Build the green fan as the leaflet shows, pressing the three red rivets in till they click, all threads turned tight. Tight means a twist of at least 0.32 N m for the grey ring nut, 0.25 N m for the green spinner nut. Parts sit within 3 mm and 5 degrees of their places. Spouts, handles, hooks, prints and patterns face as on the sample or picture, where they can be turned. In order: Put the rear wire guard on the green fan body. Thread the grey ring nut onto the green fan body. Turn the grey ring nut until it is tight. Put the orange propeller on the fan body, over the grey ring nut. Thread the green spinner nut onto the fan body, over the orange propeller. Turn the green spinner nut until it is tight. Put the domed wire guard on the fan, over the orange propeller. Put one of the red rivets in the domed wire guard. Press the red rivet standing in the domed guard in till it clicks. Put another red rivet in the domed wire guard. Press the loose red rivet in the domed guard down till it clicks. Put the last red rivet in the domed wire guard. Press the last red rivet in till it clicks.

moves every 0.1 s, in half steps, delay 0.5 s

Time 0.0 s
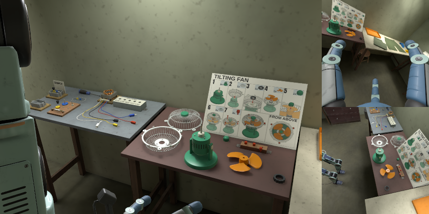C526 R502609346576521562563503422142t500418647i571541647m429541647e446516344

hold
B503501500
B511502500
B523503500
B534505500
B543507500
B551508499
B558509499
B562510499
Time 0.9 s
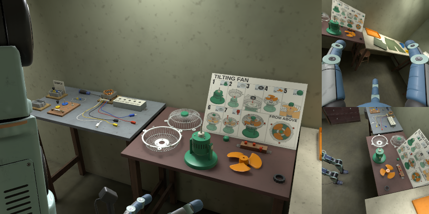C526 R503609348576521562563503422142t500418647i571541647m429541647e447516346

B564511500
B564511500
B563510500
B558509499
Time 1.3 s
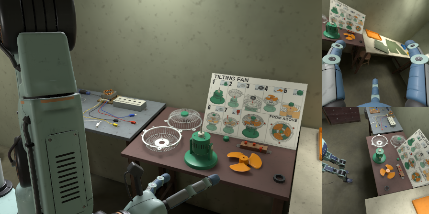C526 R514609365576521562563503422142t500418647i571541647m429541647e457516361

B554508499
B545507500
B537506500
B526504500
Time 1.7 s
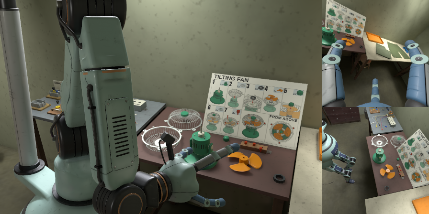C526 R529609390576521562563503422142t500418647i571541647m429541647e471516386

B515503500
hold
hold
hold
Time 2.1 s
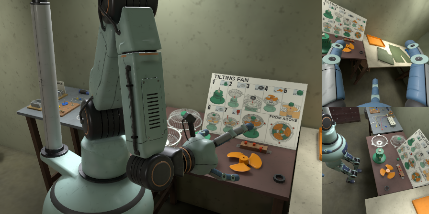C526 R541609410576521561562502422142t500418647i571541647m429541647e484516406

hold
hold
hold
hold
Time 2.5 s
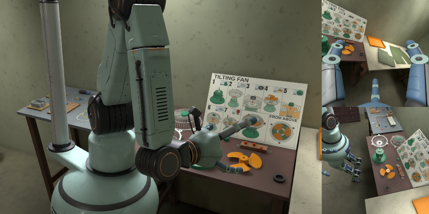C526 R544609414576521561562503422142t500418647i571541647m429541647e488516413

hold
R500504500
R498516499e501516503
R499530497e501532507
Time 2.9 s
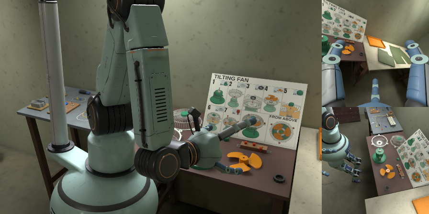C526 R543609414576521561562503422142t500418647i571541647m429541647e488516413

R499540497500500500500e502544510
R498546499e505546503
R501552503e509548495
R503548504e509546495
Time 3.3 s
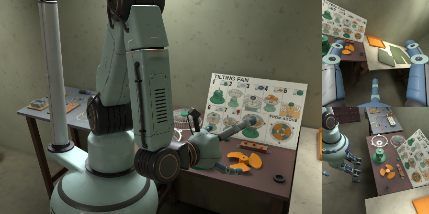C526 R543609414576521561562502422142t500418647i571541647m429541647e488516412

R500538500e504540502
R500536500e503538504
R500540500e504540502
R502544501e505542498
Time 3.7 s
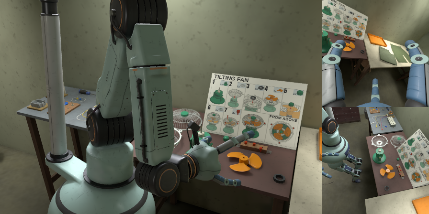C526 R543619414576521561562502422142t500418647i571541647m429541647e489525413

R501540503e504540500
R499536502e504538502
R500536500e504538502
R500540500e506540501
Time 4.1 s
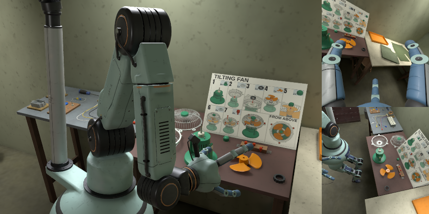C526 R543629414576521561562502422142t500418647i571541647m429541647e490534413

R500542500e506542501
R500534500e503538508
R500522500e497532516
Re497516512
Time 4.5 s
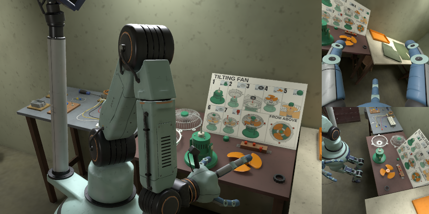C526 R543637414576521561562502422142t500418647i571541647m429541647e491543413

R500502500
hold
hold
hold
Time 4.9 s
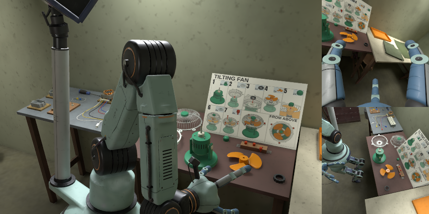C526 R543645414576521561562502422142t500418647i571541647m429541647e492552413

R505500512498498504500t500504500i496498500m504498500
R511500523493496510500t500512500i490494500m510494500
R516500541488492516500i490494500m510494500
R521498553485488522500t500510499i491495499m509495499
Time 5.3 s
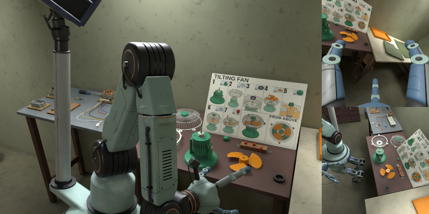C526 R543646414576521561562502422142t500418647i571541647m429541647e492554415

R526496566481486526500t500507500i491495500m509495500
R529496574477484529500t500506500i490495500m510495500
R528496580476482531500t500505500i490494500m510494500
R525494581477482529500t500506500i490494500m510494500
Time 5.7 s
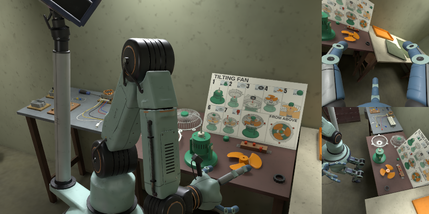C526 R545646417573527562564503423132t500426647i564537647m436537647e491552419

R524492587478480527500t500507500i490494500m510494500
R521492590478480527500t500508500i490494500m510494500
R517490597476478526500t500508500i490494500m510494500
R512490604477476524500t500509500i490494500m510494500
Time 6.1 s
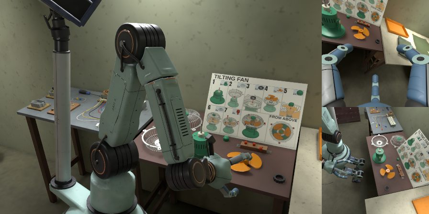C526 R550646433558551564572506431108t500435647i553531647m447531647e486548439

R503488613476476522500t500509500i489494500m511494500
R493486619473474518500t500509500i489494500m511494500
R477486620472474513500t500512500i489494500m511494500
R465486618472476507500t500512500i489494500m511494500
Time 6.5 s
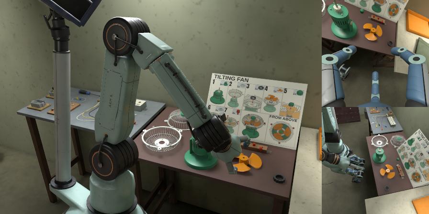C526 R554645453534572560580511441085t500444647i541524647m459524647e476546454

R448486611474476498500t500512500i495497500m505497500
R432488607473476491500t500512500i495497500m505497500
R417492597476476486500t500512500
R408498584477476482500t500507497i488493495m512493495
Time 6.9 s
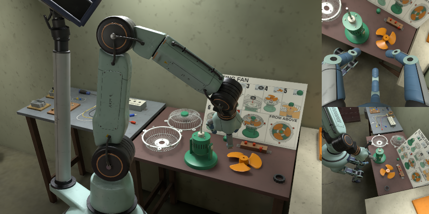C526 R553643478511587547589513456059t500455647i529517647m471517647e470545457

R398510573480472481500t500504500i499499500m501499500
R391520565482470482500t500502500
R391532556486470482500m495503502
R392544552492470480500
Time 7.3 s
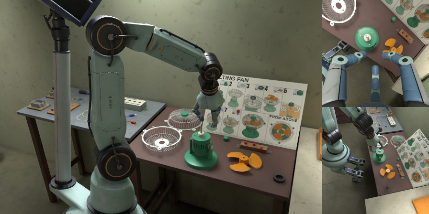C526 R540641502508596528596501471037t500470647i521513647m479512647e462544454

R392556548493470479500
R395564547495470478500
R399570547495472478500
R402572546495472478500
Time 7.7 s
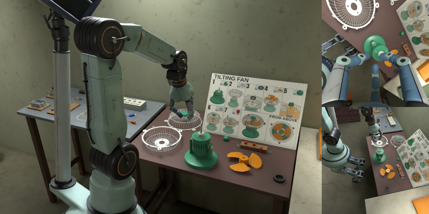C526 R518643517519597516598482493028t500476646i518510646m482510646e460543443

R414570545495474478500
R424566541497478479500
R445550531497484483500
R464532520499490488500
